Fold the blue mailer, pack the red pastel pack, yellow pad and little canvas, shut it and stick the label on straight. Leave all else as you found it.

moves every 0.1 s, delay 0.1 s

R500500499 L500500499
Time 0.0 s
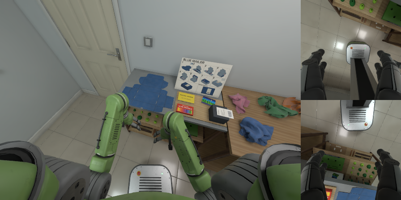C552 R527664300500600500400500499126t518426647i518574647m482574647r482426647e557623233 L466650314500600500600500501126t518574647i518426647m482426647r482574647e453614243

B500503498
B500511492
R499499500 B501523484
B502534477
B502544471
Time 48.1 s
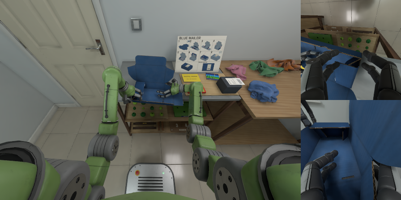C552 R520642389411535530528490596059t518461647i518536646m482546646r482452647e561627295 L474632357525594524403526499058t518537646i518463646m482462647r482537646e455612276

R498510500r500511500 L499498503
R498512500i500498500r500513500 L497497506496503499500m500512499
R499513500r500515500 L493499509496508493500m500509499
R499514500i500498500r500516500 L491502509496508488500m500504499
Rr500517500 L491503508496506485500m500501500
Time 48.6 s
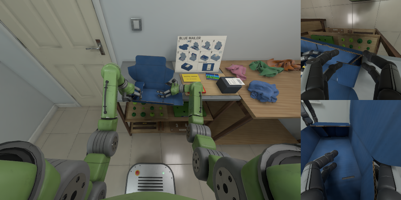C552 R520642389411535529528492596061t518461647i518538647m482546646r482453646e561627296 L474631359530594519405530503058t518537646i518463646m482471646r482538646e454609280

Rr500519500 L492502507497503483500m500498500
Ri500498500r500520500 L493501506497501483500m500496500
Rr500521499 L493502504497500483500m500495500
Rr500522499 L494502504498500482500m500495501
Ri500498499r500523498 L494502504499499482500m500495501
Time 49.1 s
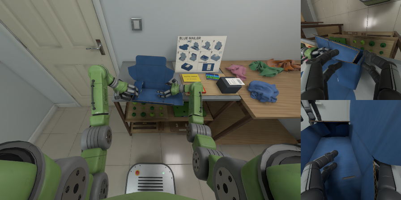C552 R520643389411535528528493596062t518461647i518538647m482546646r482454647e562627296 L471630361558581512418557506058t518537646i518463646m482468646r482537646e447607283

Rr500524498 L493503504499498482500m500495501
Rr500525498 L493503503499498483500
Rr500526498 L494503503498499482500m500497500
Rr500527498e498504495 L494504503498499482500e490510501
Rr500527497 L494504503499498482500
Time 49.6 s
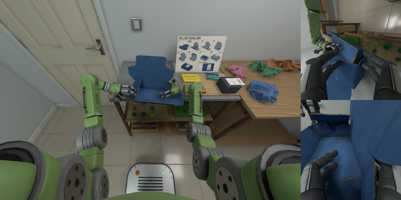C552 R520643389411535528527493596062t518461647i518539646m482546646r482456646e562627296 L469630362579561512439579504058t518537646i518463646m482463647r482537646e441610283

L495505503499497483500
L495506502499497483500
L494507501499497483500m500501500r500500501
Rr500519497 L494507501498497483500
Ri500497501 L492507501497494485500
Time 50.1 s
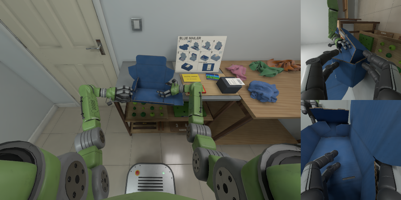C552 R520643389411535529528492596062t518461647i518539646m482546646r482464647e562626296 L466632362594529515471596501058t518537646i518463646m482461647r482538646e437615283

Rr500518497 L491508500494491489500m500501500
L489509498491489493500
Ri500497500r500517497 L488509497489488496500m500502500
L491507498491491498500
Rr500516498
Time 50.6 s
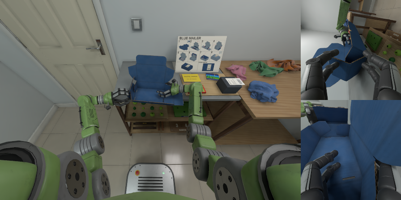C552 R520643389411535529528492596063t518461647i518540647m482546646r482464646e562626296 L460635362595514529490598486058t518537646i518463646m482462647r482538647e437620276

Rr500515498 L500501502
Ri500496499
Rm500499500r500514498
Rm500498500
Rm500497501 Lm500500499
Rm500496501r500513499 Lm500500499
Rm500495500 L501502501m500499500
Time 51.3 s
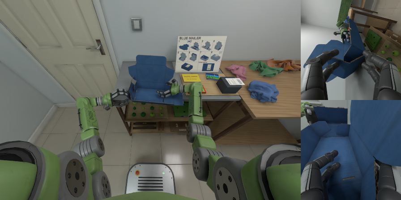C552 R520643389411535529528492596062t518461647i518539647m482544646r482463646e562626296 L459636361594514532491598482058t518537646i518463646m482463647r482538647e437620275

Rr500512499 Lm500500501
hold
hold
Rt500504500i500499500m500496500r500507500 L510500499501497502500
Rt500503500i500495500m500495500r500506500 L517500497502495503500
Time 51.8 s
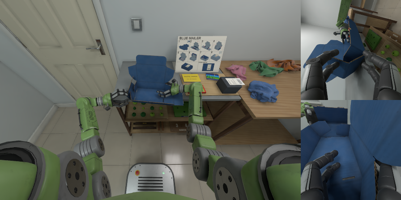C552 R520643389411535529528492596062t518461647i518539647m482540646r482463646e562626296 L459636361594514532491598482058t518537646i518463646m482462647r482538647e437620275

Rt500508498i500487498m500488498r500514498 L517500497502495502500
Rt500513497i500478496m500481496r500522496 L512499499501497502500
Rt500510498i500481496m500486497r500521496 L510500499500498502500m500502499
Rt500494501i500504501m500504501r500502500 L509500500501498501500
Ri500508502m500507502 L507497504504500502500
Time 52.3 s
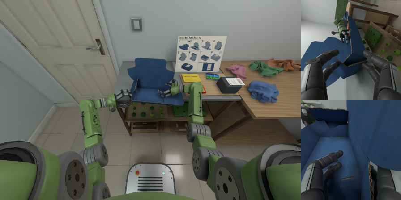C552 R520643389411535529528491596039t518474644i518529645m482529645r482470645e562626295 L466636360590518539488598484058t518537646i518463646m482462647r482538647e443623267

Rt500492502i500509502m500508502r500494502 L506493508508502503500m500501500
Rm500503501r500492503 L505491511510503503500r500498500
Rr500491503 L505491510509503503500m500499500
Rm500499499r500490503 L505493506507502506500r500495499
Ri500499499r500489503 L505494503504501510500r500494499
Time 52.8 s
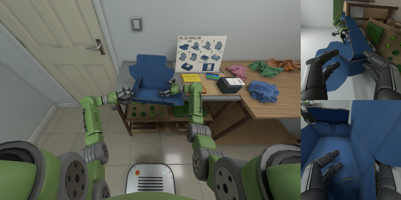C552 R520643389411535530528490595059t518464647i518539647m482537647r482470645e562626295 L468633363590519538481598497059t518538646i518463646m482463646r482541647e443622269

Ri500498499r500488503 L506495501502500512500
Ri500497499r500487503 L505495500502500512500r500495500
Rr500486503 L505496500502500512500i500502500m500501500r500496500
Ri500496500r500485503 L505497500502500513500t500495500i500507500m500507500r500493500
Rr500484503 L505498500502500513500t500494499i500508499m500509499r500492499
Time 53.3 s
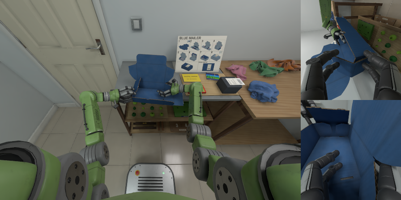C552 R520643389411535530528490595058t518464647i518538647m482536646r482469646e562626295 L470631363584537539460592500059t519539646i518463646m482463646r482538646e444621268

Ri500496500r500483502 L505498500502500513500i500505499m500506499
Ri500495500 L505499500503500513500t500496500m500503500r500496500
Ri500495499r500482501 L505500500503500513500t500498500m500500501r500499500
Ri500495499r500481501 L504501500503500513500t500500501i500498501m500498501r500501501
Ri500495499r500480501 L504501500504500511500r500502501
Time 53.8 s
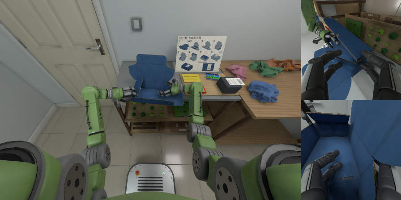C552 R520643389411535530528490595057t518464647i518537647m482536646r482469646e562626295 L471632363573555542439579504048t519534646i518470646m482469646r482533646e446620266

Ri500495499r500480501 L503501500503500507500t499502500i500495500m500496500r500503500
Ri500495499r500479501 Li500496500m500496500r500502500
Rr500478501 Lt499503500m500496500
Ri500495499 Lr500501500
Rr500477501 L500500500500501501500i500499500
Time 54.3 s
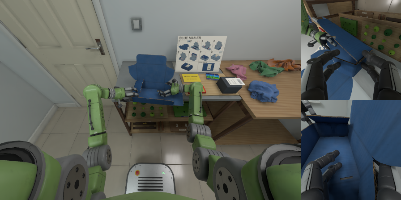C552 R520643389411534530528490595056t518464647i518536647m482536646r482468646e562626295 L472632363568559543432573506054t518535646i518465646m482465646r482535646e448620265

R498516496i500495499r500476501 L501501501502501504500
R498519495 L502503502504502508500i500499500r500501500
R498521495r500476501 L502505501504503512500t500497500i500504500m500504500r500497500
R498522495r500475501 L503506501504504515500t500501500i500499500m500499500r500501500
R498523495i500495500r500474501 L503508502499504514500
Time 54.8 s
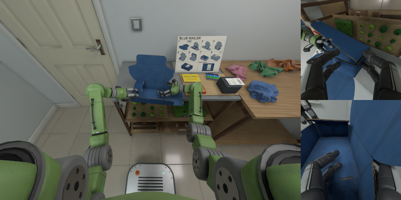C552 R520643390411534530529490595055t518464647i518536646m482536646r482467646e562626296 L473633364561566544423563512053t518535646i518466646m482465646r482535646e449620266

Rr500473501 L502509503494504511500t500498500i500503500m500503500r500498500
L501507503494502507500
Rr500472500 Lt500501500i500500501m500499500r500502500
Rr500471500 Lm500497500
L501507502499500501500t500503500
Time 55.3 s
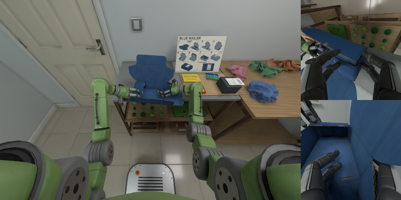C552 R520643390411534530529490595055t518464647i518535647m482536646r482468646e562626296 L473635364554575538416553512056t518534646i518462646m482465646r482534646e450617271

Rr500470500 Lm500498501
Rt500503499i500497499m500498500r500487502 L501506502500500501500
Ri500495499m500497500r500499501 L501504499504499498500i500503501
Rt500509499i500487498m500488499r500510499 L501502496508498496500
Rt500514497i500477495m500479495r500520496 L502505498506498500500i500504501m500501500
